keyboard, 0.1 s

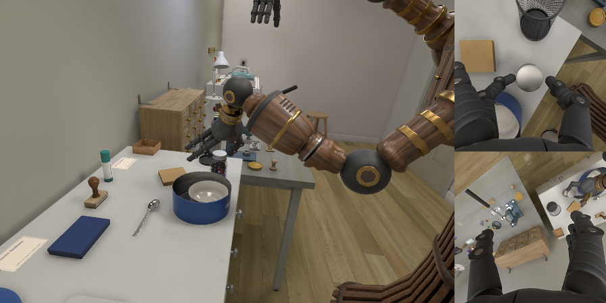R 135 -73 941, 0 100 0, -51 0 -86, 126, tips 0 -75 145, 23 74 147, 0 74 147, -23 74 147. L 1 325 722, -14 91 40, 94 0 33, 51, tips 0 36 145, 23 -102 130, 0 -33 146, -23 -103 129. Camera 1274, 3 40 91, 100 -7 0

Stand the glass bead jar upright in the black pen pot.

L> x23 thumb 0 -4 0 middle 0 -3 0
